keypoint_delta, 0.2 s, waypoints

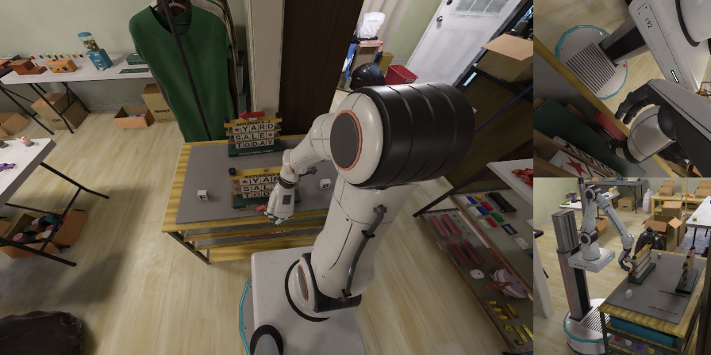R 33 730 380, -37 86 35, 7 40 -91, 43, tips 21 35 177, 34 99 178, 9 99 178, -14 57 94, -30 55 84. Base. Head -6 53. Camera 798, 0 80 60, 100 0 0

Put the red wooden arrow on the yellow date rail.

R494517505499501497498497506t500500500r500500500l500500500 B500500500
